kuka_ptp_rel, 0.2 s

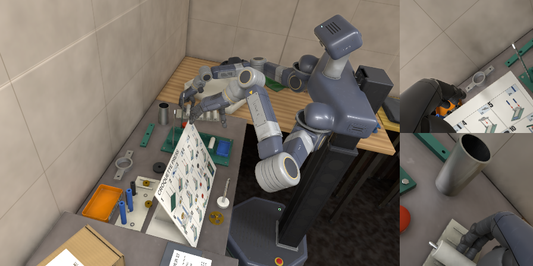R joints 41 77 -92 65 73 -56 13, 624 -243 845, -17 -4 -98, 96 23 -17, 18, tips 15 29 124, 24 63 125, 6 62 125, -10 40 61, -21 40 55. L joints 63 101 -53 112 85 -96 50, 437 228 1142, 0 0 -100, -100 0 0, 96, tips 15 12 123, 21 -106 124, 4 -106 125, -13 -107 122, -28 -104 102. Torso joints 552. Base. Camera 343 1035 1744, 12 -77 -63, -97 -23 10

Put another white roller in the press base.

R: PTP_REL {A1 0.03, A2 0.23, A3 0.19, A4 0.18, A5 0.10, A6 -0.31, A7 0.06}
R: GRIP(3.3)
R: SET_ring({ring_x 0.0, ring_y 0.2, ring_z -1.7})
